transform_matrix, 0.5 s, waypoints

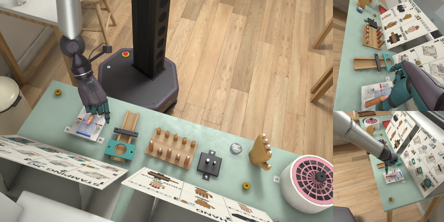R 545 336 88, 6 -2 -100, 26 97 0, 67, tips 15 -9 124, 15 102 124, 6 44 74, -10 40 66, -22 39 60. Base. Camera 848 812 942, -45 -30 -84, -64 76 7
matrix: -0.964 0.261 0.056 0.545 0.260 0.965 -0.017 0.336 -0.058 -0.002 -0.998 0.088; gripper: 0.067; thumb: 0.015 -0.009 0.124; index: 0.015 0.102 0.124; middle: 0.006 0.044 0.074; ring: -0.010 0.040 0.066; little: -0.022 0.039 0.060
base: 0.000 0.000 0.000

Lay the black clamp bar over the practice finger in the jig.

matrix: -0.634 0.770 -0.076 0.536 0.763 0.638 0.101 0.360 0.126 0.006 -0.992 0.089; gripper: 0.072; thumb: 0.015 -0.011 0.123; index: 0.015 0.106 0.123; middle: 0.006 0.043 0.074; little: -0.021 0.039 0.059
